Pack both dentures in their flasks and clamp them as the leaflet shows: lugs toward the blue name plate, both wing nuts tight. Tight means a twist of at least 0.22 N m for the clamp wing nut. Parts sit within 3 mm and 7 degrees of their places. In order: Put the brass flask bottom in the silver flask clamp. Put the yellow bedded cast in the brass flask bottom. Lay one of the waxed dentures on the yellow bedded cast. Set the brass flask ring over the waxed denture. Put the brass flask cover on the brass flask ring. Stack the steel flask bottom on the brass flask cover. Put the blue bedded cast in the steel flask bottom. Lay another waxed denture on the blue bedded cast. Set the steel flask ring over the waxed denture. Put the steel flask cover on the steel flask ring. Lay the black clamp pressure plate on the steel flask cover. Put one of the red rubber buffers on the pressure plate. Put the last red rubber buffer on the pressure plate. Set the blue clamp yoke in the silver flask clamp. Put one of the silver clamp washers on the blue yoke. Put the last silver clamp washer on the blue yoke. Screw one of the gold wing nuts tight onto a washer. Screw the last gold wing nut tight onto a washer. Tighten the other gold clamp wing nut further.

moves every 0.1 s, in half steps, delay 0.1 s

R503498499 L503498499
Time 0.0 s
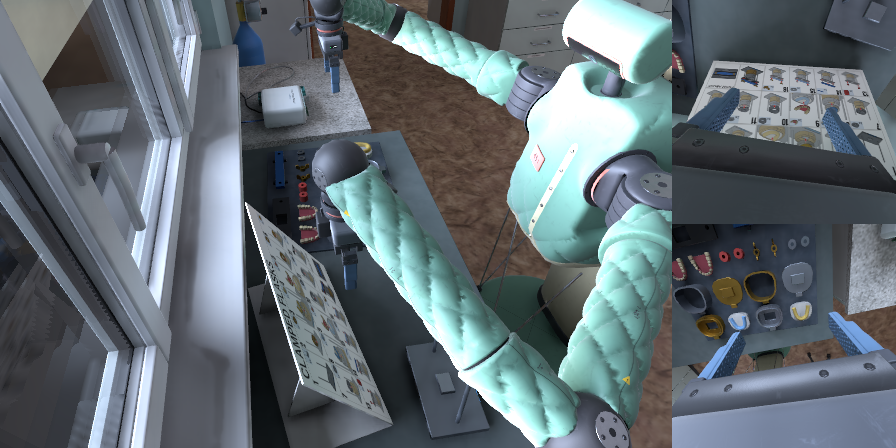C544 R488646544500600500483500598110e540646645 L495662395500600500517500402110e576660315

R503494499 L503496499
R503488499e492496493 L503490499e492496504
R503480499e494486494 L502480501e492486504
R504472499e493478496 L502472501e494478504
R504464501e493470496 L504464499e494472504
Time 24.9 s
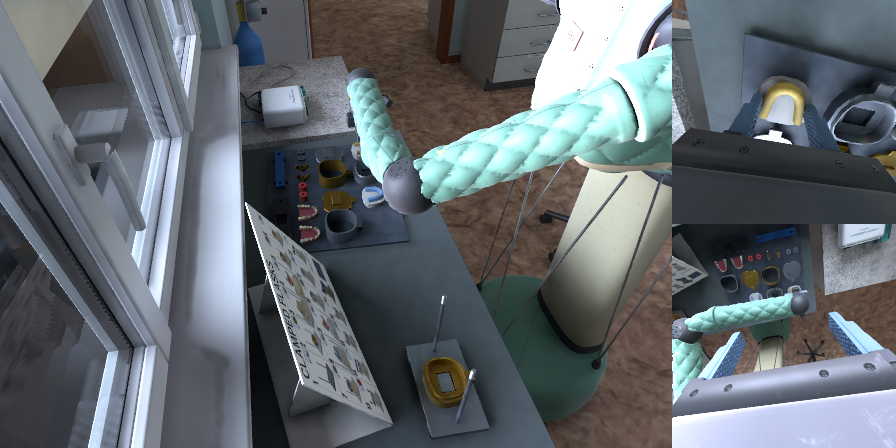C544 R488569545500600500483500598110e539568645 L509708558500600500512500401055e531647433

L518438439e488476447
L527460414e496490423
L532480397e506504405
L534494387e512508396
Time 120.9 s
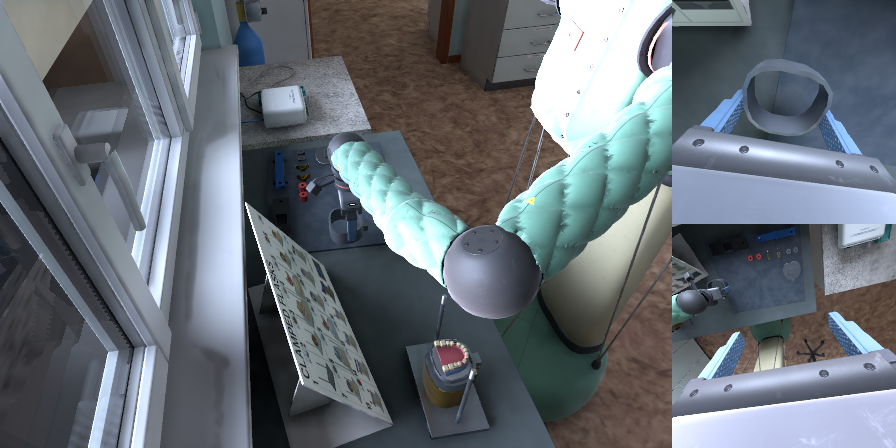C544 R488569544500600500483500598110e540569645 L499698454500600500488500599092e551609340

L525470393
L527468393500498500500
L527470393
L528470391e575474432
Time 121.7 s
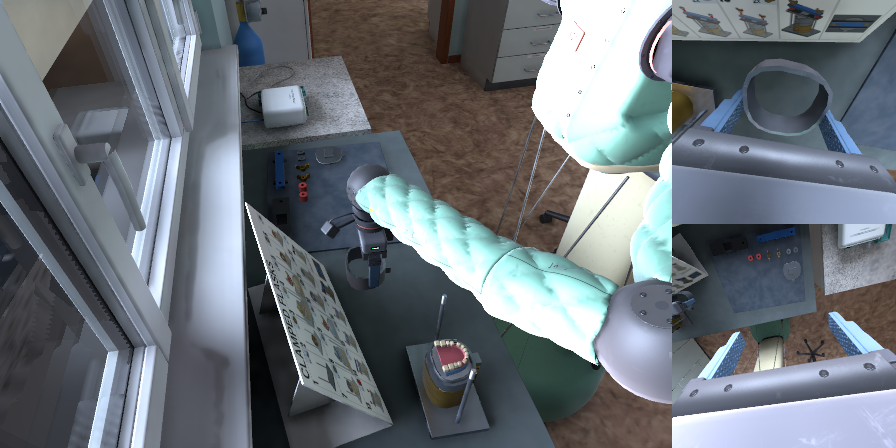C544 R488569545500600500483500598110e540569646 L510688410500600500487500599092e585598310

L527470393
L527470393
L527470393
L526470391500498500500
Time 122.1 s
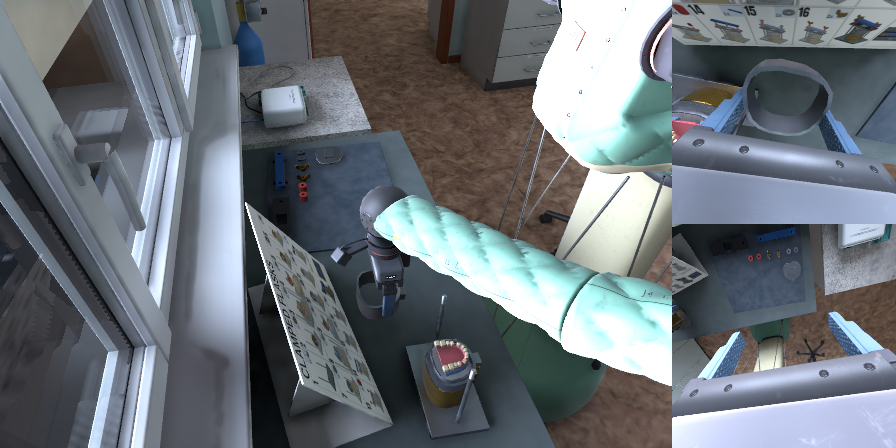C544 R488569544500600500483500598110e540569646 L515682388500600500487500599092e604594300

L527468393e578482474
L536470400e577482477
L549472409e583486479
L573480438e586494482
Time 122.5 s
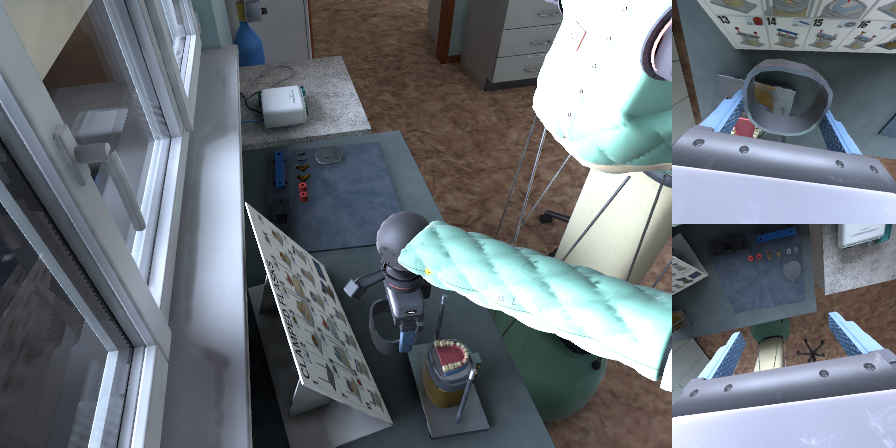C544 R488569544500600500483500598110e540569646 L521677367500600501486499599092e624590294

L592484463e587492485
L597490493
L589496506
L562510510
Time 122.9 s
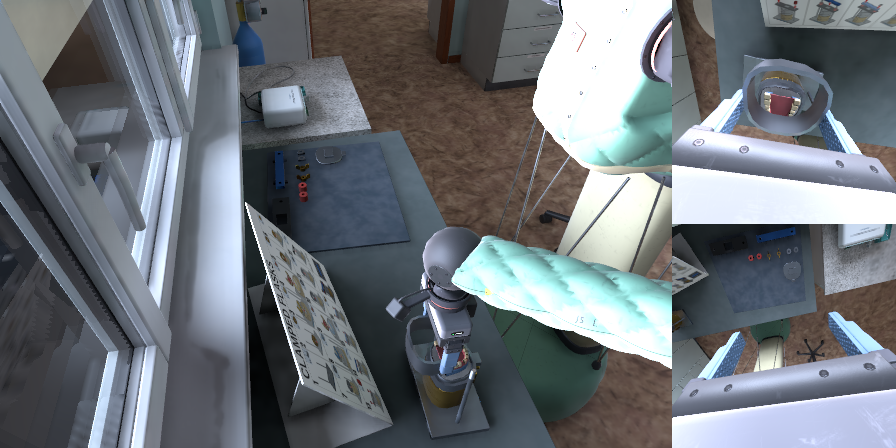C544 R489569544500600500483500598110e540569645 L539675360499600500486500599092e644589292

L534522507
L513516506
hold
hold
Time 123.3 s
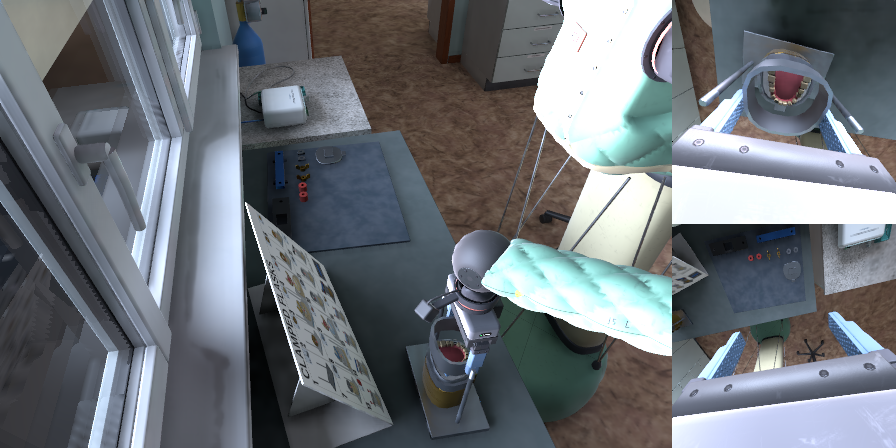C544 R488569544500600500483500598110e540569645 L546679361500600500486500599092e646590292

hold
L504494501
hold
L501494503
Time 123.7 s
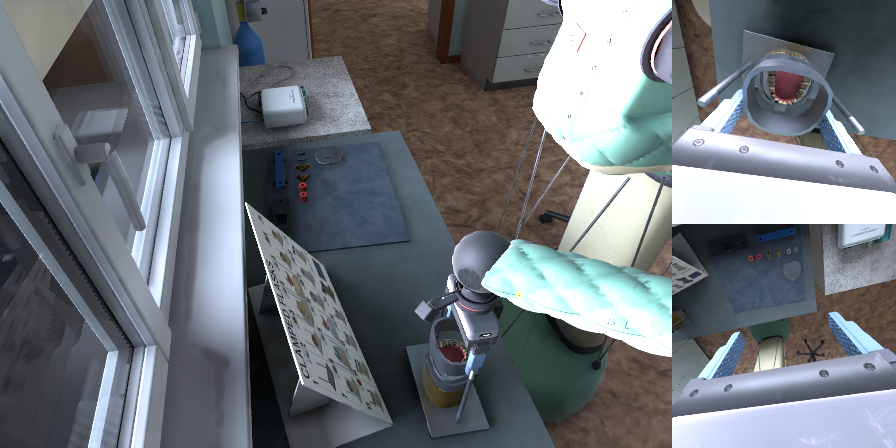C544 R488569544500600500483500598110e540569645 L546679361500600500486500599092e647590292

L501494504
hold
hold
hold
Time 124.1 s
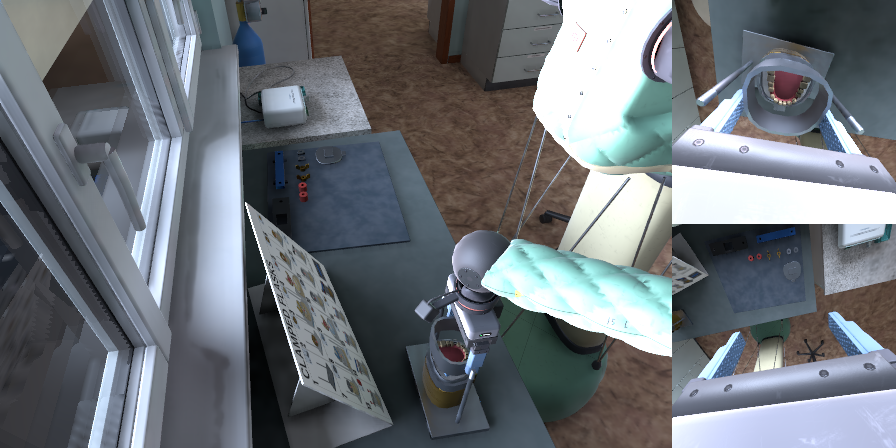C544 R488569544500600500483500598110e540569645 L546679361500600500486500599092e646590292

L501496503
L499500502
L499514502
L501528503
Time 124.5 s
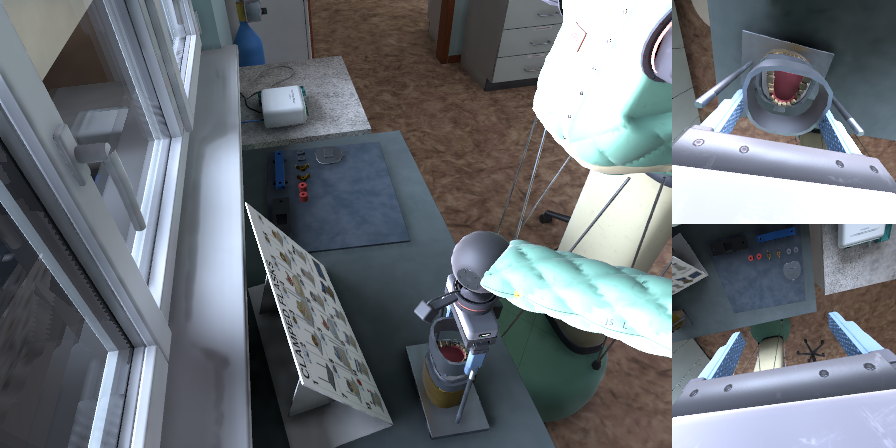C544 R488569544500600500483500598110e540569645 L545681361500600500486500599092e645590292

L501532503
L501526503
L502518501
L504508501
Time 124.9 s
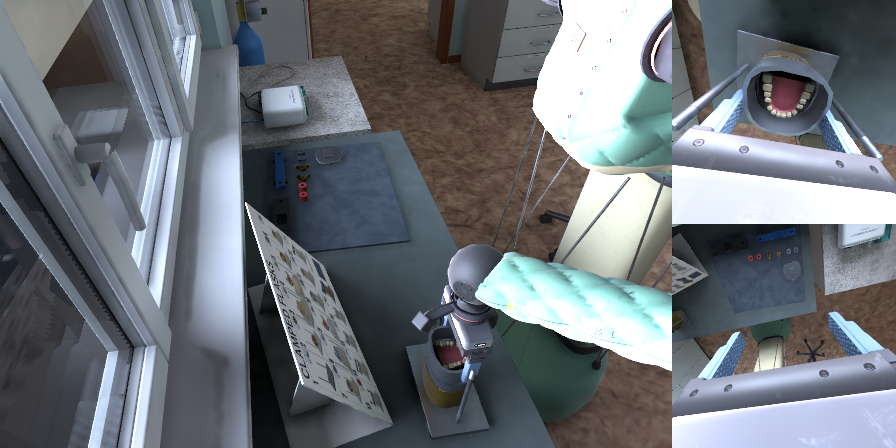C544 R488569544500600500483500598110e540569645 L545687361500600500486500599092e643592292

L501502503
hold
L501496503
hold
L501498503500500500514
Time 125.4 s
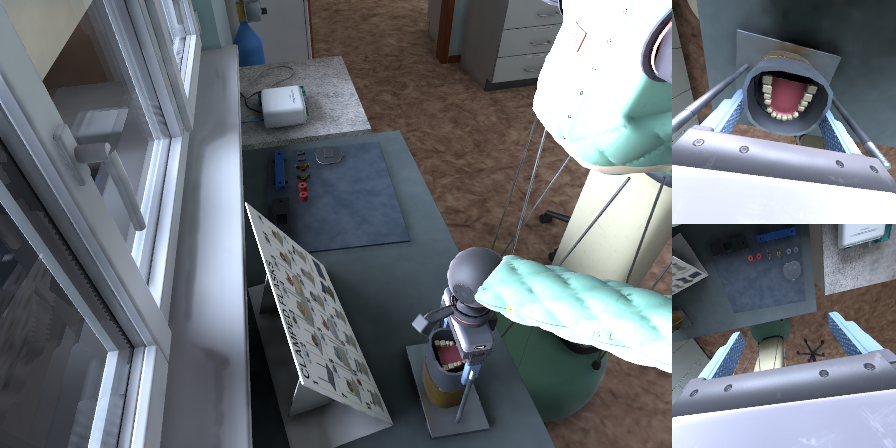C544 R488569544500600500483500598110e540569645 L545688361500600500486500599092e643592292

L501498503500500500506
hold
hold
hold
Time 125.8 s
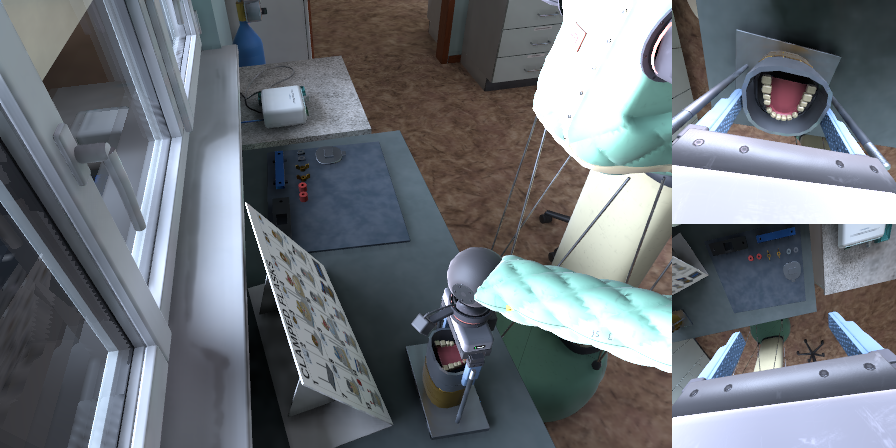C544 R488569544500600500483500598110e540569645 L545688362500600500486500599098e643592292

hold
L502496501
L502488501
L501478503
L501468503
L504466501
L504474501
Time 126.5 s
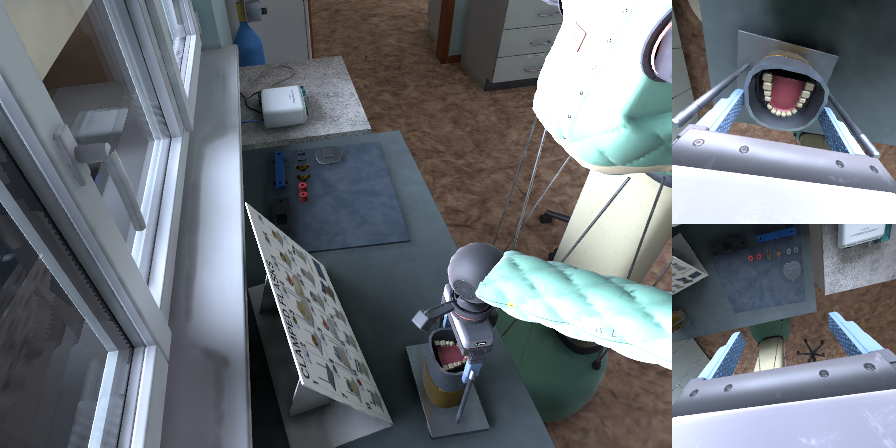C544 R488569544500600500483500598110e540569645 L545684362500600500486500599098e645591292

hold
hold
hold
L482490498500500500460
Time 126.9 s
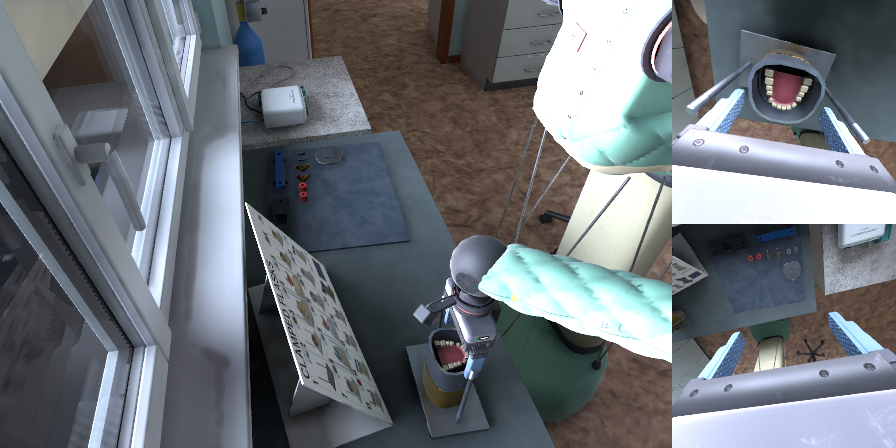C544 R488569544500600500483500598110e540569645 L545682362500600500486500599098e645591292

L459482497500500500460
L427486497500500500460e423498508
L403494499500500500481e399496513
L401500524e384504520
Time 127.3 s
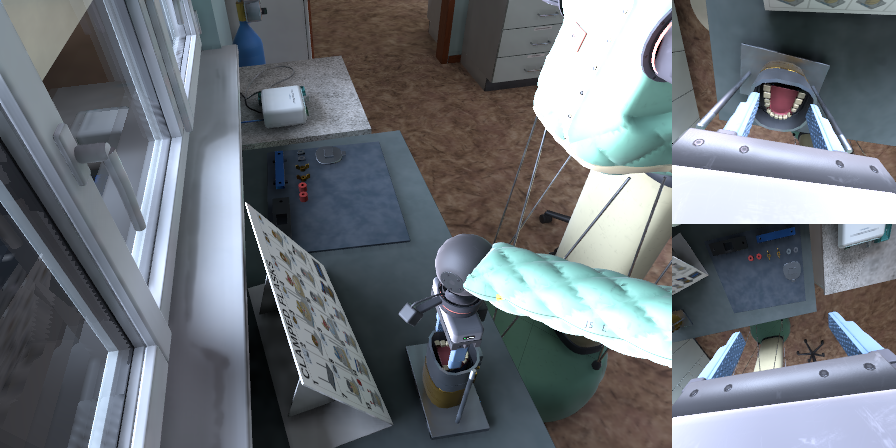C544 R488569544500600500483500598110e540569645 L534680361500600501486500599058e633590293

L419502553e389514524
L446504587e389516528
L467508605e395516530
L478506615e396516535
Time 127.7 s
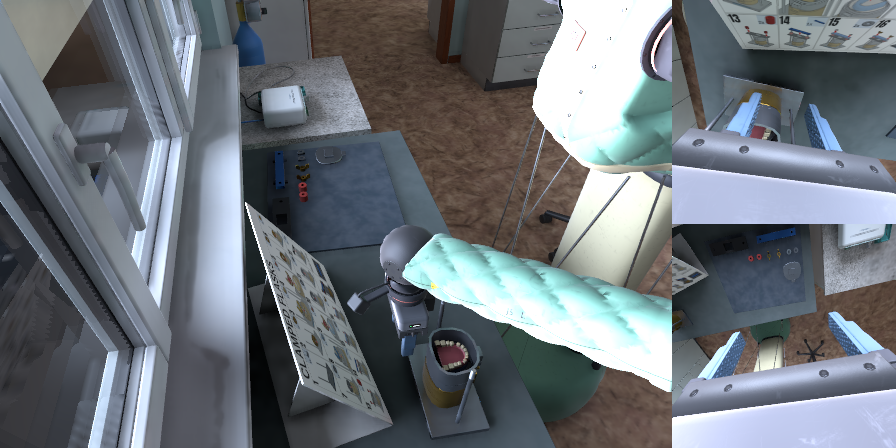C544 R488569544500600500483500598110e540569646 L519682372501600500486500599054e613593297

L480506616e394514540
L480510616
L478510615
L479510613
